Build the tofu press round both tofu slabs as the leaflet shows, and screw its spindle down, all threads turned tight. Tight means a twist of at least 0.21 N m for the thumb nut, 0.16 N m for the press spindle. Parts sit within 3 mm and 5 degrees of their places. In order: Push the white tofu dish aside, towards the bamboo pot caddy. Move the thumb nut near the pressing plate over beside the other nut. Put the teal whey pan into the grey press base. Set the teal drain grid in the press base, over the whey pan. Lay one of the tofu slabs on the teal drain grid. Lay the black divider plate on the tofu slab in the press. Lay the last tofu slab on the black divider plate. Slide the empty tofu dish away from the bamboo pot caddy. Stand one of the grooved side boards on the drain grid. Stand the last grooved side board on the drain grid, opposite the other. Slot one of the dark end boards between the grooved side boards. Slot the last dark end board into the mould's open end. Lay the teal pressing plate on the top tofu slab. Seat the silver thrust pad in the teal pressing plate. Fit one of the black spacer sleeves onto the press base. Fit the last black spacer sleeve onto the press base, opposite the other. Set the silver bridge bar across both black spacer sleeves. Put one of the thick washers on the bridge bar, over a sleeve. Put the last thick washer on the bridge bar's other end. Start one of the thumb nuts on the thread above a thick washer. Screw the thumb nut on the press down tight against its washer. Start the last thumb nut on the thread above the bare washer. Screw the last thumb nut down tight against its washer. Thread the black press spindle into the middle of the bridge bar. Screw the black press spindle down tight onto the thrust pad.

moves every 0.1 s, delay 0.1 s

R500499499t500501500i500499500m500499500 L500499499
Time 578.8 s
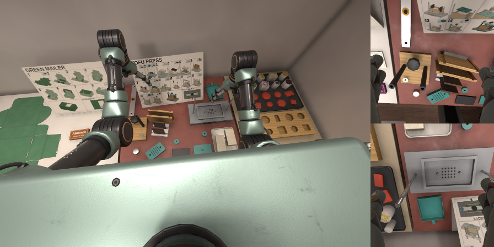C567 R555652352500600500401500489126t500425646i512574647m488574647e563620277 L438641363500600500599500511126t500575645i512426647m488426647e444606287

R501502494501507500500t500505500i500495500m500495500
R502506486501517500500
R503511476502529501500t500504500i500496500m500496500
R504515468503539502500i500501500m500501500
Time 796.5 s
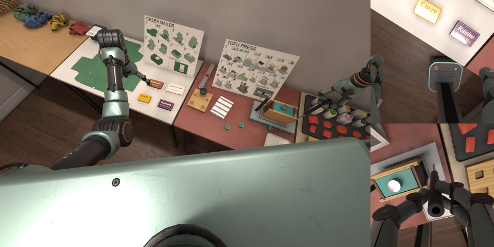C567 R665645338500600501579500438006t500489646i512512646m488513646e631578266 L438641363500600500599500511126t500575645i512426647m488426647e443605287

R499526498
R499526498
R499525498
R499525499
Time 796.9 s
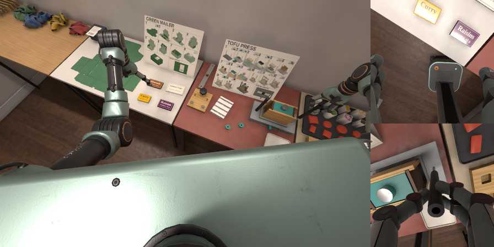C567 R665657338500600501579500438006t500489646i512512646m488513646e626585270 L438641363500600500599500511126t500575645i512426647m488426647e443606287

R499525499t500511495
R499524498t500510495
R499520498501500499500
R499513498
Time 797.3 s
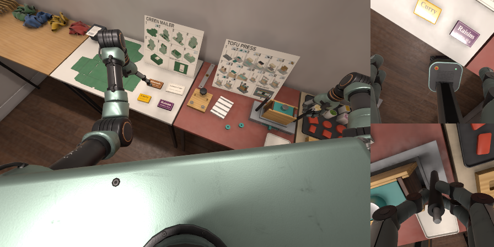C567 R665668338500600501579500438006t500490645i512512646m488513646e621589274 L438641363500600500599500511126t500575645i512426647m488426647e443606287

R499506498
hold
hold
hold
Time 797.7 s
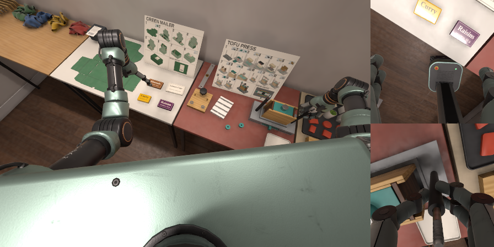C567 R665671338501600501579500438006t500490645i512512646m488513646e620590275 L438641363500600500599500511126t500575645i512426647m488426647e444606287

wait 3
R499499499
hold
hold
Rt500507497i500494498m500494498
Rt500502499i500498499m500498499
Rt500499500i500501500m500501500
Rt500498500i500502500m500502500
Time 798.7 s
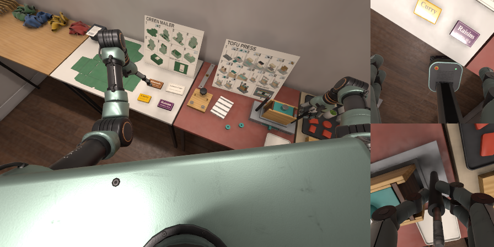C567 R666671339501600501579500438010t500488645i512514646m488515646e620590275 L438641363500600500599500511126t500575645i512426647m488426647e444605287

Rt500497500i500503500m500503500
Rt500496500i500504500m500504500
Ri500504500m500504500
Rt500496500i500502500
Rt500497500m500499500
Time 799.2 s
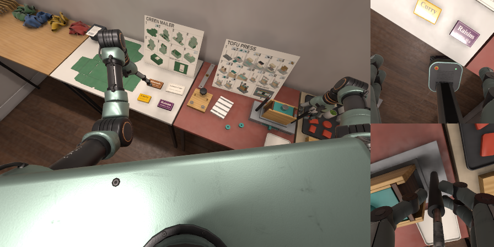C567 R665671338501600501579500438017t500484645i512517646m488519646e620590275 L438641363500600500599500511126t500575645i512426647m488426647e443605287

Rt500497500m500499500
hold
Ri500501501
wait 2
R499496499
R499490498
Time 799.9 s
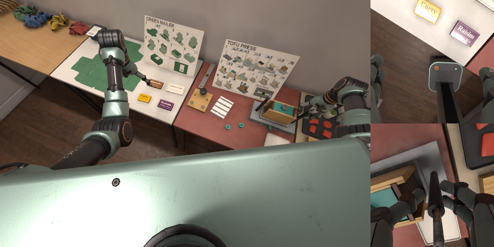C567 R665671338501600501579500438020t500481646i512519647m488518646e620590275 L438641363500600500599500511126t500575645i512426647m488426647e443605287

R499482498
R499474498
R498468498
R499465497
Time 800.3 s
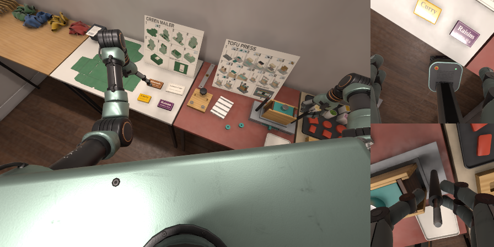C567 R666663339501600501579500438020t500481646i512519647m488518646e625586270 L438641363500600500599500511126t500575645i512426647m488426647e443605287

R499466498
R499471498
R499480498
R499489499
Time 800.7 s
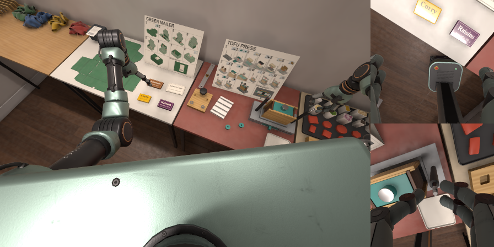C567 R666651338502600501579500438020t500481646i512518647m488518646e630580267 L438641363500600500599500511126t500575645i512426647m488426647e443605287

R499495499
hold
hold
R487490500495499498500t500496500i500504500m500505501
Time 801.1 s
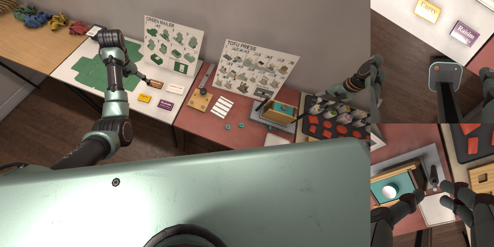C567 R666649339501600501579500438020t500481646i512518647m488518646e630579266 L438641363500600500599500511126t500575645i512426647m488426647e443605287

R474484503491498497500t500489500i500511500m500512501
R458490507491498499500t500489500
R445502508493498502500m500508500
R440509508495497502500
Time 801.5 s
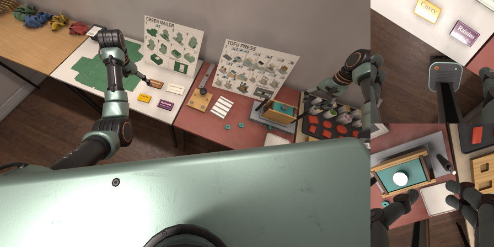C567 R649646341502599489580492441041t500470646i512528647m488528647e625585271 L438641363500600500599500511126t500575645i512426647m488426647e443605287

R439513506496497502500
R440515506498500501500
R442515508500504500500
R441515513502509498500
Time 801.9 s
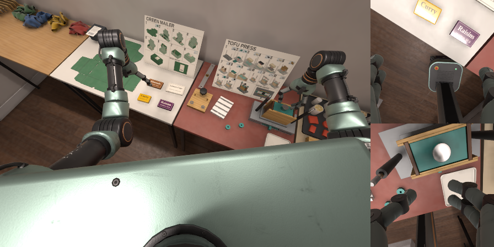C567 R623653345501599486580491441043t500469646i512529647m488530647e614598273 L438641363500600500599500511126t500575645i512426647m488426647e444606287

R443514518503513496500
R443514523504517496500
R447512524504519496500
R456509520504517497500
